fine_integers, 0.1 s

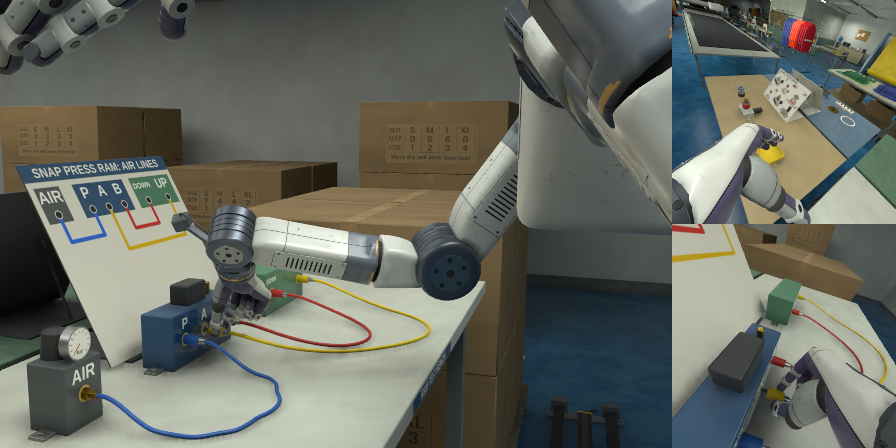R 629 -174 51, 37 -1 -93, -5 -100 -1, 6, tips 16 29 124, 16 55 125, 6 45 65, -10 42 58, -21 41 53. L 320 491 445, 69 -26 -68, -27 -96 9, 96, tips 15 12 123, 21 -106 124, 4 -106 125, -13 -107 122, -28 -104 102. Base. Camera 59 804 387, 35 -93 -14, -94 -35 0
62940,-17434,5139,30814,-792,5981,602,1557,2874,12443,1619,5502,12547,645,4451,6535,-1011,4225,5804,-2138,4121,5252,31967,49141,44474,26911,-3225,11535,9600,1502,1196,12309,2112,-10563,12425,398,-10617,12530,-1257,-10691,12154,-2815,-10436,10223,0,0,0

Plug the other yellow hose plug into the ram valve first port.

63187,-17348,5138,30818,-787,5986,0,1701,3599,12240,1714,4864,12376,637,4451,6465,-1018,4230,5838,-2108,4129,5206,31996,49141,44434,26914,-3222,11525,9600,1501,1195,12309,2112,-10562,12425,398,-10616,12531,-1257,-10692,12153,-2816,-10435,10223,-1,6,4
